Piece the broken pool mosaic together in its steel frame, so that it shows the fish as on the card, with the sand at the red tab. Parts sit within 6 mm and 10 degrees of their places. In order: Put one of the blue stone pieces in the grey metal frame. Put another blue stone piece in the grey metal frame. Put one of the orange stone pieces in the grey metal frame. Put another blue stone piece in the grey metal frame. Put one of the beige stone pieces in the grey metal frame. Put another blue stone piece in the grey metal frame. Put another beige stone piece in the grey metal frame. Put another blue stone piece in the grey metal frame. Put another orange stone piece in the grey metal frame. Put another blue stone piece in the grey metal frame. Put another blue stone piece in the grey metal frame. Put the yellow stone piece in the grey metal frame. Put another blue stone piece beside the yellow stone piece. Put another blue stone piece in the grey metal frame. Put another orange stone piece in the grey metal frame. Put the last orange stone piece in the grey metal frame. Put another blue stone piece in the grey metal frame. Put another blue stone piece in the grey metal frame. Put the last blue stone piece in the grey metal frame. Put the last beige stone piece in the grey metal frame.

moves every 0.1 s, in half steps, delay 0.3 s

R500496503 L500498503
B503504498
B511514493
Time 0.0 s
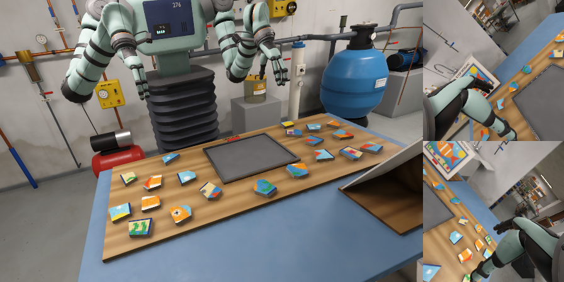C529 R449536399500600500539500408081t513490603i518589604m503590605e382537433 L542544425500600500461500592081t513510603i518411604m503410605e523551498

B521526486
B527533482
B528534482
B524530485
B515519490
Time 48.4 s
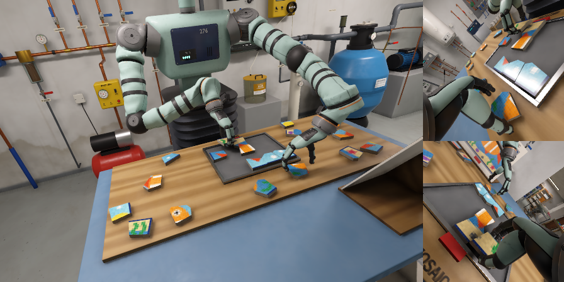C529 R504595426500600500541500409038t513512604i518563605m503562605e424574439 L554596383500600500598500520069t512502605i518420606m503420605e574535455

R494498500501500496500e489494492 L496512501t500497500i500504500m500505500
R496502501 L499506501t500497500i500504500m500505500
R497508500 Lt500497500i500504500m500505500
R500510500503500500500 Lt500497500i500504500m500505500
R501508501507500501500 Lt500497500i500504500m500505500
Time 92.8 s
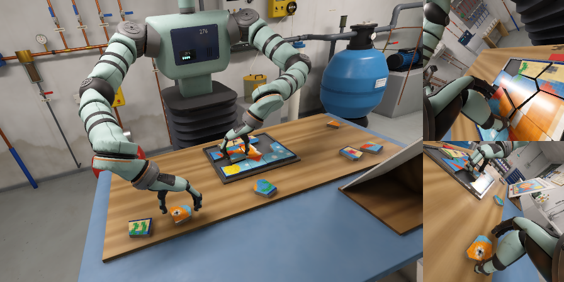C529 R471596348500600500599500512064t512501605i518578606m504578605e414535405 L510595402500600500600500508049t512493604i518431605m503433605e575544460

R500506503t500504500i500494500m500495500 L500502503489500500500
Rt500504500i500494500m500495500 L500506503
Rt500504500i500495500m500495500 L501506504
Rt501500500i500495500m500495500 L500504506
R500496503t500499500i500495500m499500500 L499500507
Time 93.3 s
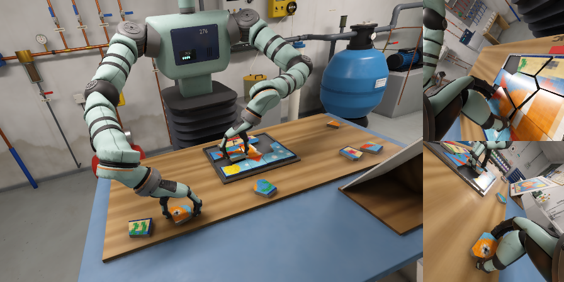C529 R471601348500600500599500512053t513506605i518573605m504571605e417537405 L510595402501599486600500509049t512493604i518431605m503433605e578546464

Ri500495500m500501500 L499498507501500499500t502494500i499504500m501502500
Rt500503500i500499500m500499500 L500500503510498493500
Rt500508500i500499500m500498500 L499502499517498489500
L494504497520498486500
Ri500497500m500498500 L494504497521498484500
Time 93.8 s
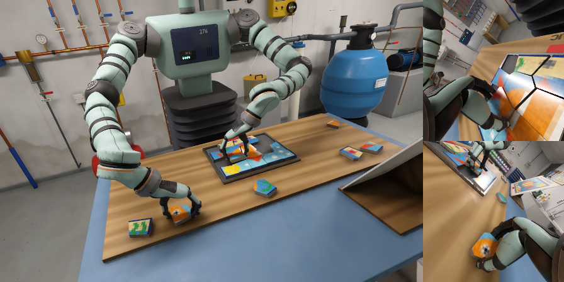C529 R471601348500600500599500512048t513506605i518566605m503568605e417537405 L510597403502599486600500509049t512493604i518431605m503433605e578547465

Rm500497500 L497502500516500490500
L500500500507500496500
hold
hold
L500498503t499493500i500503500
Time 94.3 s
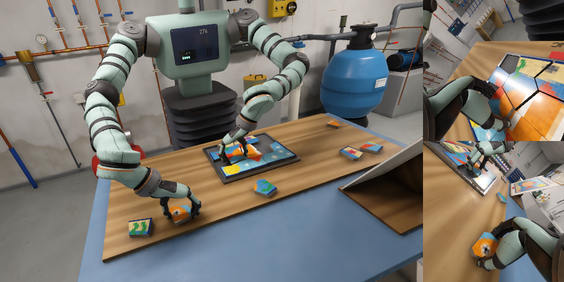C529 R471601348500600500599500512046t513509605i518567605m503567605e417537405 L510598402514599503599486510049t513494604i517432605m504433605e572542457

hold
hold
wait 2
Lt500494500
Lt500497500i500501500m500501500
R501496504 Lt500501500i500499500m500499500
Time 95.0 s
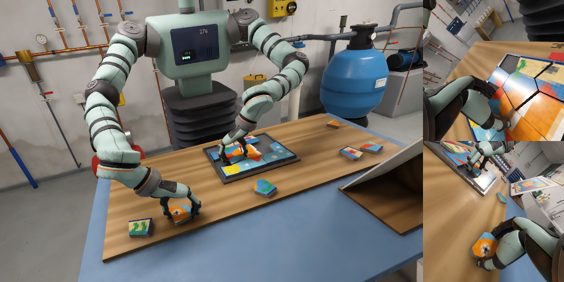C529 R471601348500600500599500512046t513509605i518567605m503567606e417537405 L510598402515599504598485510049t513494604i518431606m504433605e571541456

R501490504
R501484504 Lt500502500i500498500m500498500
R501472504 L500492503t500503500i500498500m500498500
R503464506 L501486501t500504500i500496500m500496500
R510458513500506500500e480480494 L503474503t500504500i500494500m500492500
R518458521501512501500 L506466506499502501500t500501500
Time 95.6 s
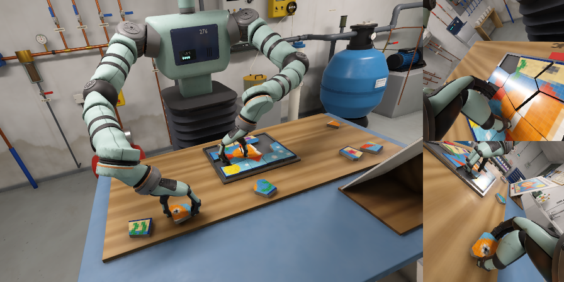C529 R471599348500600500599500512046t513509605i518567606m503567606e416537405 L510598402514599504598485509052t513495604i518430606m504432605e571541456

R527472532500520500500 L517468511500506503500
R538490541500526500500 L534476520501508504500
R550496549500532500500 L555484530500514506500
R560496559501540499500 L575494538500520508500
R567496569501544499500 L598498549501526510500
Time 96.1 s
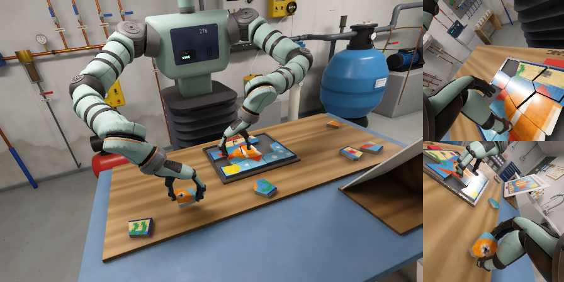C529 R476591353499600500600501500046t513509605i518567606m503567606e408533405 L512592404513599504599487507062t513498604i518424606m504424605e575538457

R571496573500548500500 L615498558500530511500
R574496576500548500500 L623498560499532513500
R574496573500548500500 L629498563500534511500
R572496572499550499500 L629500566500536506500
R572496572499552499500 L627500565500536503500
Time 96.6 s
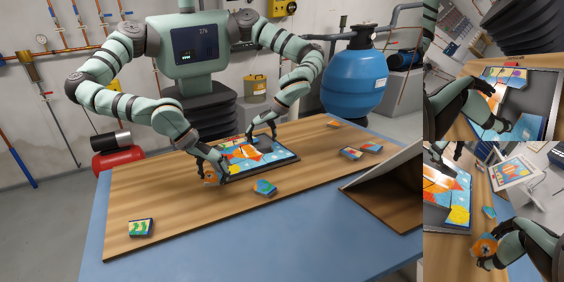C529 R494591370499600500592501460046t513509605i518567606m503567606e405531405 L538591416504600501599496484062t513498604i518424606m504423605e590537471

R571496571499552499500 L627498562501534501500
R571496571499550499500 L629498563501534499500
R570496572500550500500 L627498565503536497500
R568498571500548500500 L623498563503536497500
R562498565500542500500 L615498558501532499500
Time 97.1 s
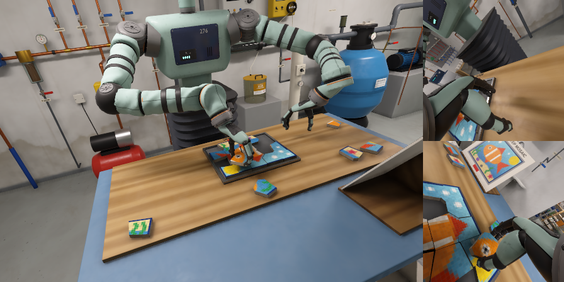C529 R515591390500600500563500422046t513509605i518567606m503567606e422541407 L573591433499600499588500453062t513498604i518424606m504423605e602532488

R551500556501538501500 L603498552501528499500
R540508545500532503500 L584508544501524499500
R530516535499524501500 L564520535500518497500
R518516524500514500500 L541520524501512496500
R509512514500508500500 L523512514503508497500
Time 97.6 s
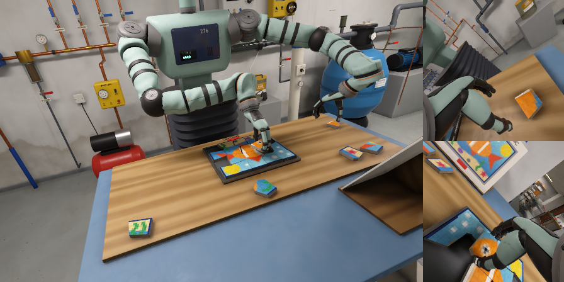C529 R533591407500600500527500404046t513509605i518567606m503567606e449551418 L605591448499600499570501429062t513498604i518424606m504423605e607526496

R503506506 L510506507501504499500
R499500501
hold
hold
hold
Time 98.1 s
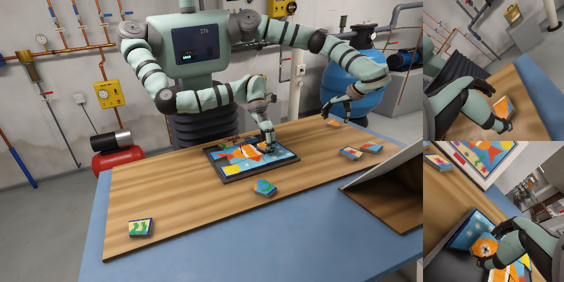C529 R537595411500600500516500401046t513509605i518567606m503567606e458553426 L614596452499600500564501423062t513498604i518424606m504423605e607528497

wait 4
R494498500 L494496500
hold
hold
hold
R496496501500500489500 L496500499t500495500i500504500m500505500
R493494501500498480500e470502482 L494506497497502500500
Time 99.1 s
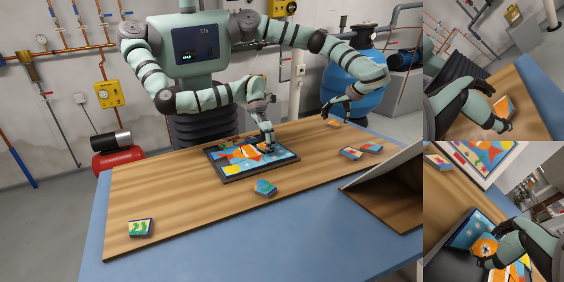C529 R537595411500600500517500401046t513509605i518567606m503567606e458553426 L614596452500600500564501423062t513498604i518424606m504423605e607528497

R492494500500496477500 L493510499t500495500i500504500m500505500
R493496501501496479500 L494512500500500500500t500495500i500504500m500505500
R496502501501498487500 L497512503t500495500i500504500m500505500
R497506500500500494500 L499510501i500504500m500505500
R496506501 L499504501t500496500i500504500m500505500
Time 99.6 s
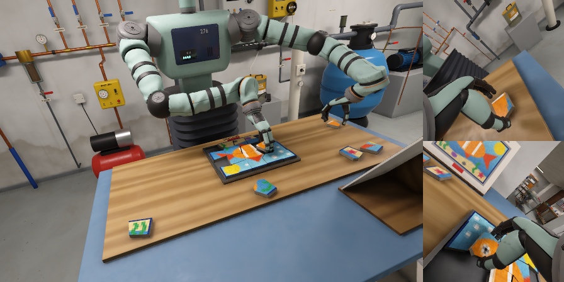C529 R536595411514599500518498402046t513509605i518567606m503567606e452554423 L613598451499600499564500423053t513493604i518428606m504428605e606529496

R493502501 L499500501t500496500i500505500m500505500
R492498500 Lt500496500i500505500m500505500
R490498501499500501500 Lt500496500i500505500m500501500
R494500503492500509500 Lt500501500i500506500
R499504504483502514500 Li500506500
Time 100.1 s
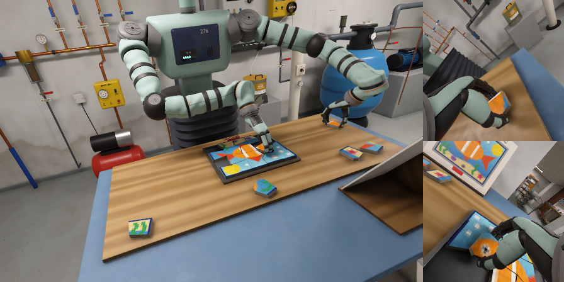C529 R536596411518598500519497402046t513509605i518567606m503567606e449555422 L613601452499600500564500423040t513488605i518434606m504435606e605531496

R503504506479502516500 Lt500497499i500502499m500502499
R504504507480502517500 Lt500492499i500502499m500503499
R504504504486502511500
R501502501493500504500
Li500503500
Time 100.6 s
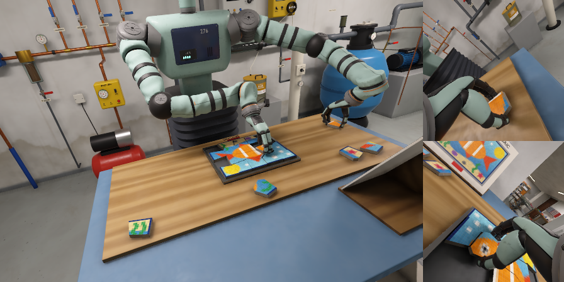C529 R535597411507599487518486403045t513509605i518567606m503567605e453556425 L613601452499600500564500423038t513488604i518439605m504436605e605531496

hold
hold
Rt500502500i499498500m500499500 L496496501
Rt501500500i500501500m500500501
Rt500499500m500501500 L496490501
